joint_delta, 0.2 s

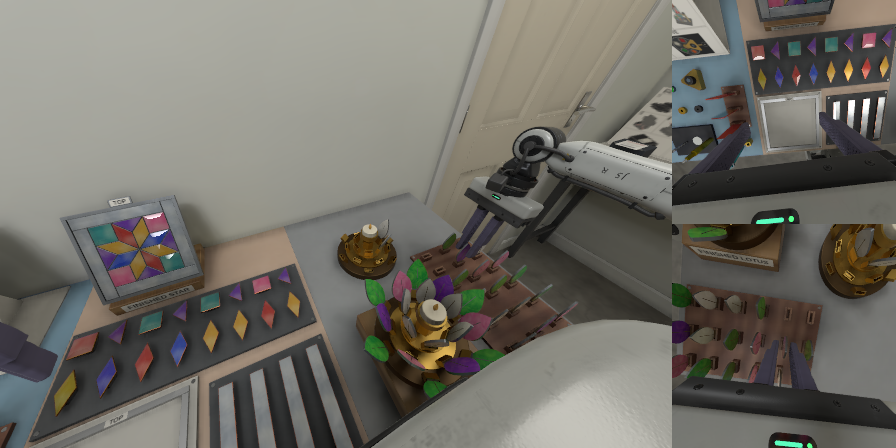R joints 119 96 -117 101 -83 91 -82, 341 -500 63, 0 17 -98, 100 -4 0, 20. L joints 120 64 -93 120 -66 103 -121, 350 270 219, 0 0 -100, 0 -100 0, 128. Torso joints 308. Base. Camera 145 -38 477, 67 -33 -66, -44 -90 0

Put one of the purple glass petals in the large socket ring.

R499500500501500499501480 B500500500
